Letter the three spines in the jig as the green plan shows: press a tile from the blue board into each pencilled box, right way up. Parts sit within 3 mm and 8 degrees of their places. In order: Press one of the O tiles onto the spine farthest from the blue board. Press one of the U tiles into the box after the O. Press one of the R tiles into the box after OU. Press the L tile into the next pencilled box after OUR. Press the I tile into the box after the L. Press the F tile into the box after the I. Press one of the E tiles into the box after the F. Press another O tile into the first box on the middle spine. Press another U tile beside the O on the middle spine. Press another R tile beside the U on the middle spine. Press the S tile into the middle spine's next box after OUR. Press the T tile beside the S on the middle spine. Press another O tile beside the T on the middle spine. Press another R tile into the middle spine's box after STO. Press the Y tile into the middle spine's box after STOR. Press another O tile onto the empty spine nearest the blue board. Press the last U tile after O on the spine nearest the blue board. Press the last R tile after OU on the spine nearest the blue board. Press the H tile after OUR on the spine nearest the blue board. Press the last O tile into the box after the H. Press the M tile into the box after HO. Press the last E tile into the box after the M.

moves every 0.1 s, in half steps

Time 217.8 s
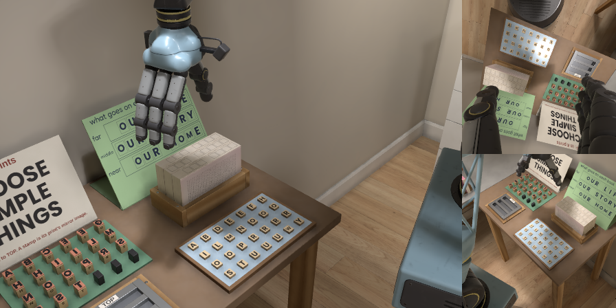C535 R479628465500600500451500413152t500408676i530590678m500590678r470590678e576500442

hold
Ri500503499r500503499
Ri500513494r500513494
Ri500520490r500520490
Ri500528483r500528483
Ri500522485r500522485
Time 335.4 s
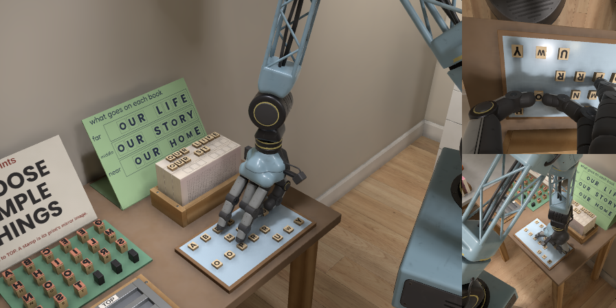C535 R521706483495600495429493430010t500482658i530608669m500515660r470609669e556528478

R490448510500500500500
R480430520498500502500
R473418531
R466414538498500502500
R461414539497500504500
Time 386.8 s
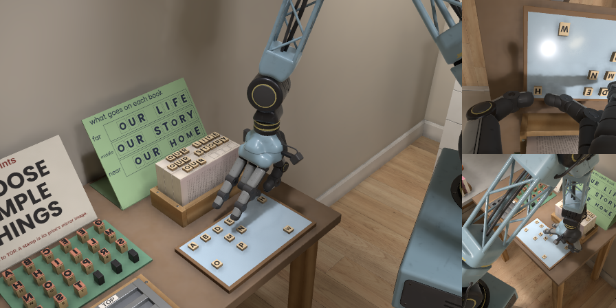C535 R521704497495600496429494430017t500479658i530624657m500519660r470623659e566528485

R502512500
R502524500
R502526500
R500518500t500502500m500499500r500502498
R500512498t500505500m500495500
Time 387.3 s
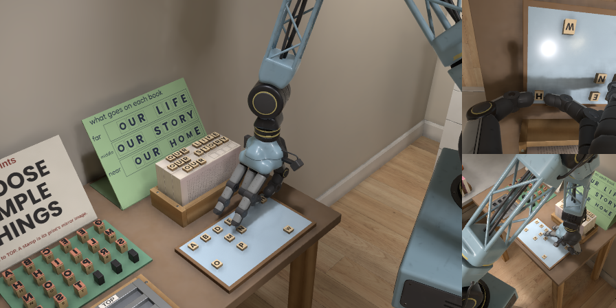C535 R521709497495600496429494430017t500479658i530624657m500519660r470623659e563531487

R500508500
Rt500504500m500495500
Rt500499500m500499499
Rt500500499i500496504m500496498r500499500
Ri500494505r500496503
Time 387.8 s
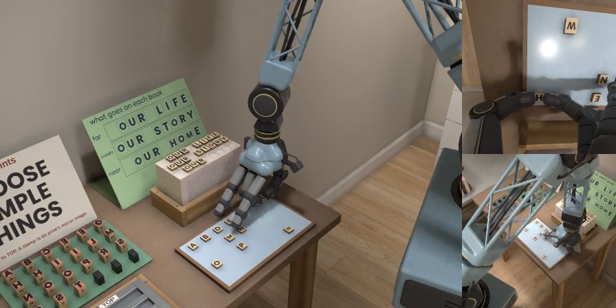C535 R521709497495600496429494430011t500482658i530624658m500516660r470621660e562532487

Rt500502499i500492506r500495504
Ri500492506r500498502
Ri500492506
Rr500501499
R500500500i500492505
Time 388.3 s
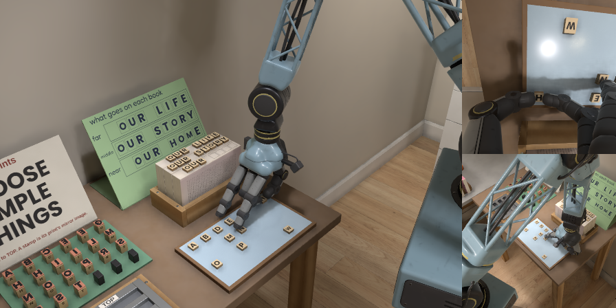C535 R521709497495600496429493430010t500482657i530616664m500516660r470614666e562532488

R502494500i500492505r500499501
R500482500i500492505r500497502
R496464501
R490444500500500500500i500496503m500497499r500499501
R481424502498500502500r500498501
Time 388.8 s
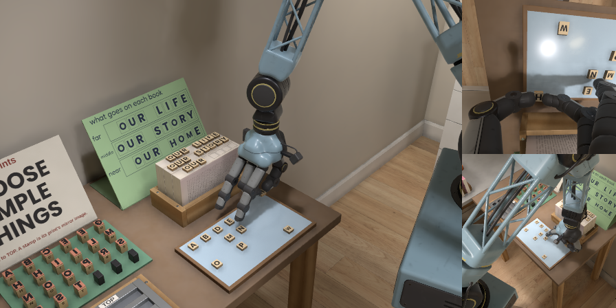C535 R520702497495600496429493430010t500482657i530607670m500515659r470612668e567527485

R474408505497500504500
R466402505495500503500r500500499
R460402506495500503500r500498501
R442416515t500503499r500496502
R428436522495500503500
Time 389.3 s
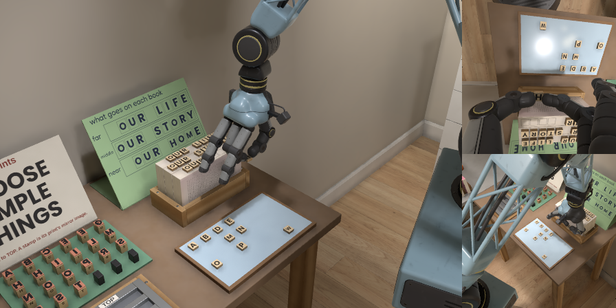C535 R512678498492600494429490430010t500482657i530605671m500515660r470609668e580516478

R421466527495500503500
R427488530495500503500
R442502523
R462508517
R482510509500502502500
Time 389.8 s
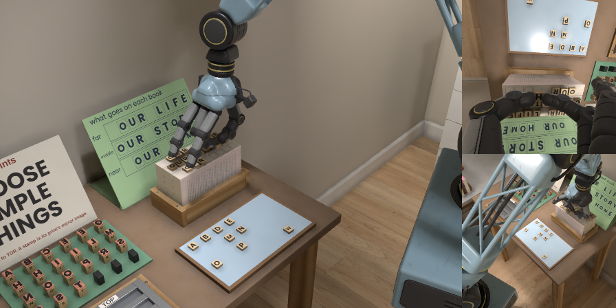C535 R493673505491599491429487431010t500482658i530605671m500515660r470606670e575521483

R493510503
R497506504
R498502502
hold
R500502500
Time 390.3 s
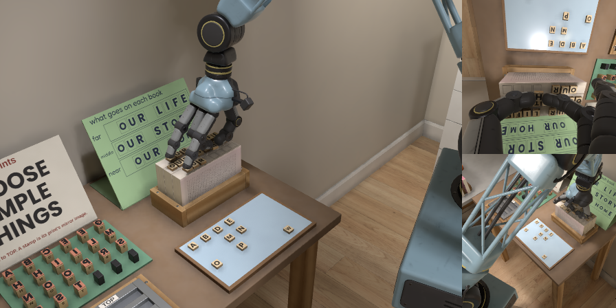C535 R492674506490599490429486431010t500482658i530605671m500515660r470606670e574523484

hold
R500500500
hold
hold
R502512500
R502524500
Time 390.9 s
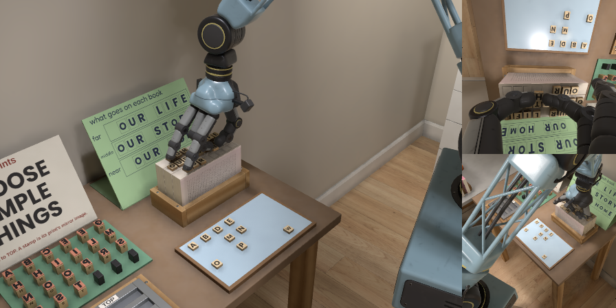C535 R492676506490599490429486431010t500482658i530605671m500515660r470606670e574523485

R500524498
R500518498
R502512500
R502508502
R500504500
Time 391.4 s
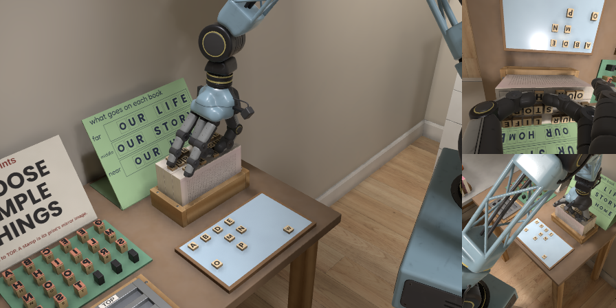C535 R492680506490599490429486431010t500483657i530605671m500516660r470606670e572525486

Rt500501499m500497499
Rt500501500m500499500
Rt500499500m500501500
hold
Rt500498500m500501500
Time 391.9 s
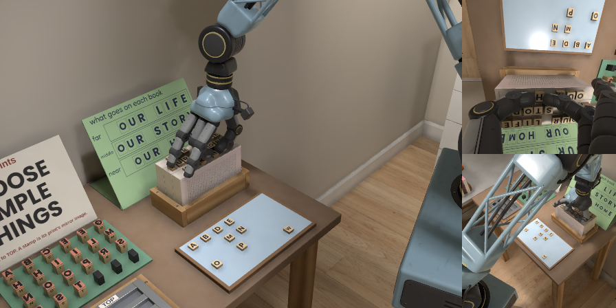C535 R492680506490599490429486431012t500481657i530605671m500517660r470606670e572526486

Rt500498500m500502500
Rt500498500
hold
R500498500
R500492500
R502486502i500505497r500505497
R509490508i500512492r500512492
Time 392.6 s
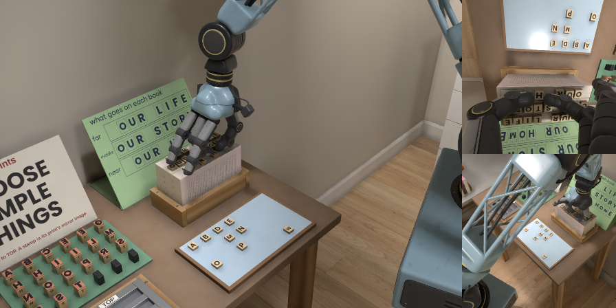C535 R492678506490599491429486431015t500480657i530608670m500518660r470608669e572525486

R513500515i500515490r500513491
R510510512i500512491r500512491
R503516505i500508493r500508494
Rr500505496
R502506500
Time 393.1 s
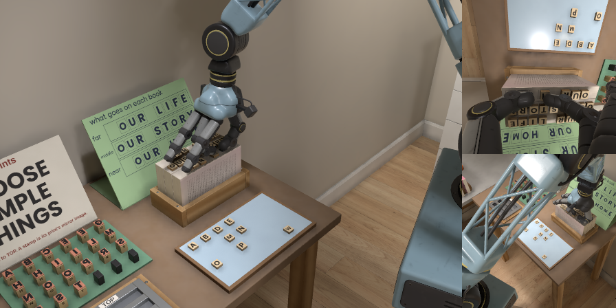C535 R494680508490599490429486431014t500480657i530623658m500518658r470624658e573526487

Ri500502499m500501502
Rm500501503r500502498
R500502500m500501503
R500490500r500504496
R501478496t500499501m500503503
R503468476m500501501
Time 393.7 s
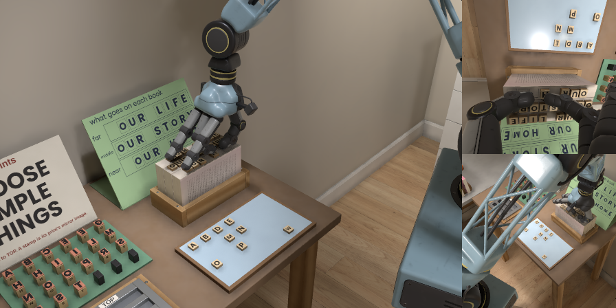C535 R494678508490599490429486431016t500480657i530624657m500519661r470622660e574524486

R503466454m500500499r500504496
R501482425502498498500t500499500
R499502404r500505496
R498516398500500498500
R500522400500500498500r500503497
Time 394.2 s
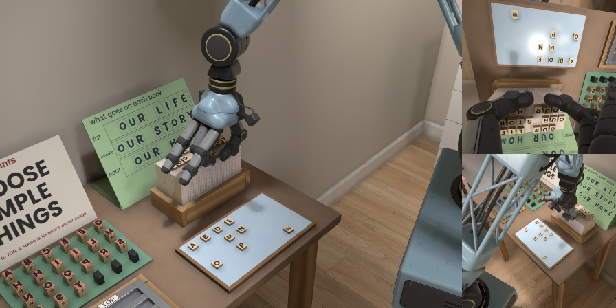C535 R494675487491599492429488431017t500479658i530624657m500519660r470624657e571517475

R500534402503500496500
R499544404r500499500
R498548408500500498500
R502550411502498498500
R500552410502498498500r500501500e433516458
